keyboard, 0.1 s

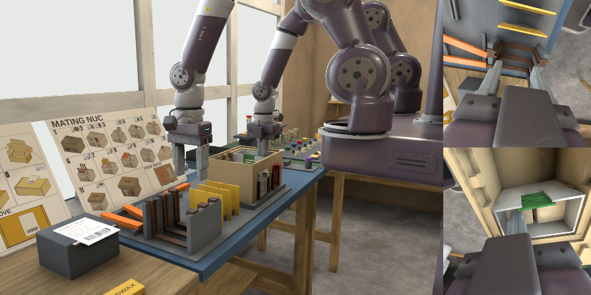R 132 277 1078, 0 100 1, -85 0 53, 0. L -75 229 775, 0 100 1, 85 0 -53, 56. Base. Camera 379, 0 21 98, 100 1 0

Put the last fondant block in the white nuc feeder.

R> r3
